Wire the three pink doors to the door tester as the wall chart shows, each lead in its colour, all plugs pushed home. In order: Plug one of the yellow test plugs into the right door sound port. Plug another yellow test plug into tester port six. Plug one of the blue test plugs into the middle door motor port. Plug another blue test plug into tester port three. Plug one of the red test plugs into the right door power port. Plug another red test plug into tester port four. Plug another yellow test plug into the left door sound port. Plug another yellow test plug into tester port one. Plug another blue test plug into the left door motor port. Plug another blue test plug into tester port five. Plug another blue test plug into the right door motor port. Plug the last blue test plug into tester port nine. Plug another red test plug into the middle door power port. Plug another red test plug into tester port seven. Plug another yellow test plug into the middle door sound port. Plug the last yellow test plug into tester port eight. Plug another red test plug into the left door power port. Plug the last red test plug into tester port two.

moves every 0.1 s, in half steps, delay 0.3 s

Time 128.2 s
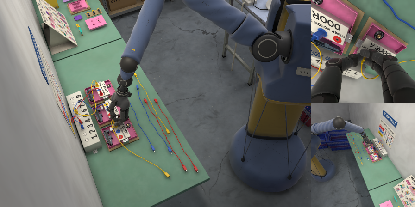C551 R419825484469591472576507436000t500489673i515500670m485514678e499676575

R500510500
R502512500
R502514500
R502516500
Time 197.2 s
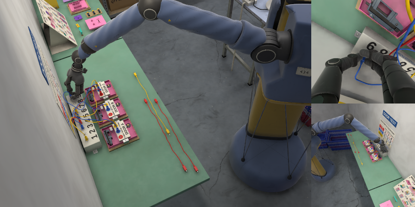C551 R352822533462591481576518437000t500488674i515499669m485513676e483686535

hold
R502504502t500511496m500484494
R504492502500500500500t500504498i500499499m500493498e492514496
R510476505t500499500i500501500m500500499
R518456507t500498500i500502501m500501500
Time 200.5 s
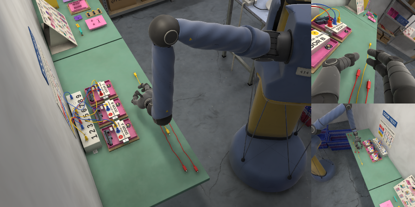C551 R453819526463542583574459554020t500478677i515521678m485520678e495676474

R504506502498500500500
hold
hold
hold
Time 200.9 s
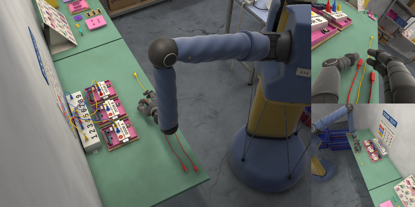C551 R457832525463540584574458553020t500478677i515521678m485520678e494689463

hold
hold
R500498500
hold
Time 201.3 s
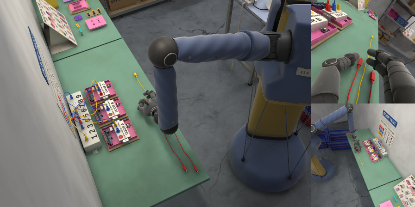C551 R457832525463541583573458553020t500478677i515521678m485520678e494688463

hold
hold
R508506502500498500500t500501500m500499500
R514516505500496500500t500506498i500497499m500496499
R510520505t500502499i500499500m500498499
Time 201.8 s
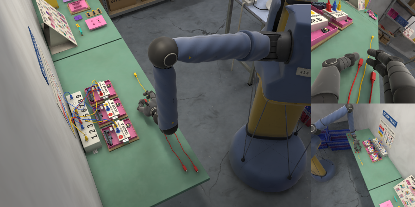C551 R457832525463541583573458553020t500478677i515521678m485520678e494688463

R504518504t500506498i500495499m500495498
R502514502t500499500i500501500m500499500
R502512502t500503499i500498499m500497499
R502508500t500497501i500502501m500503501
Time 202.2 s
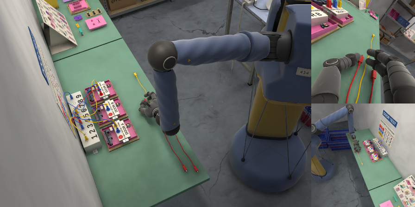C551 R458836526461541583572458555013t500482675i515519677m485517677e492693462

R504504500t500501500i500499500m500500501
Rt500504499i500496499m500498499
R502500502t500506498i500494498m500495498
Rt500496502i500501501m500501501
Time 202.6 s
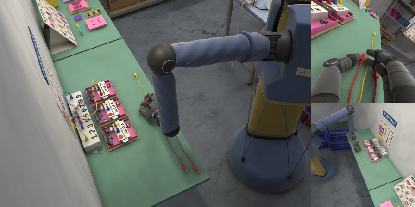C551 R458839526461541583572458554013t500483675i515519677m485517677e492695462

Ri500503502m500503502
Rt500493503
Rt500493503
R502496502t500492503
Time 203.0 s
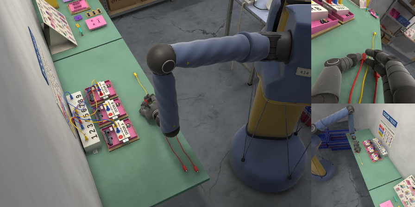C551 R458839526461541583572458555010t500485675i515517677m485517678e492695462

R500494506
R500496508t500492502
R500502504
R502506502
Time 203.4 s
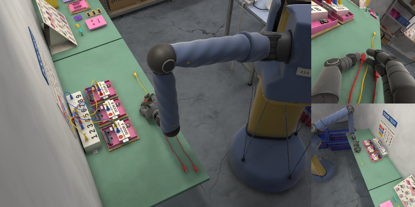C551 R458838526461541583572458555014t500481677i515518678m485518678e492695462

hold
R502504502
hold
Rt500493502
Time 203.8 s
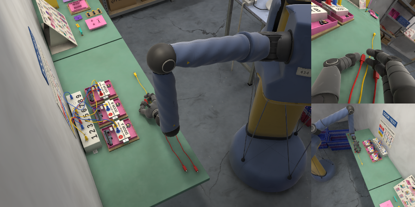C551 R458839526461540583573458555014t500481676i515518678m485518678e491695462

Rt500501501i500509500m500494500
Rt500502501
Rt500503501i500507500
Rt500501501
Rt500499501m500497499
Rt500497501m500496498
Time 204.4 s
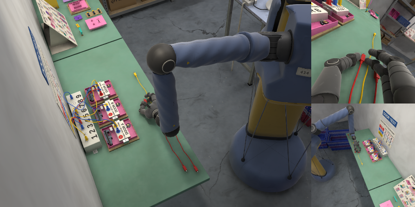C551 R458839526461540583573458555014t500484677i515526678m485514679e491695462

Rt500494501m500495497
Rt500493501m500494497
Rt500492500m500495497
Rt500492500m500496498
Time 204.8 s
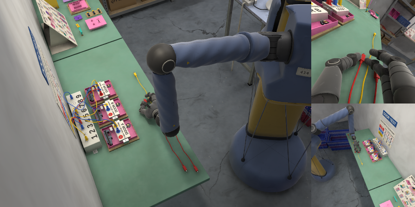C551 R458839526461540583573458555014t500483677i515526678m485513678e491695462

Rm500497499
Rt500494502m500500501
Rt500495504m500501503
Rt500509502m500487494
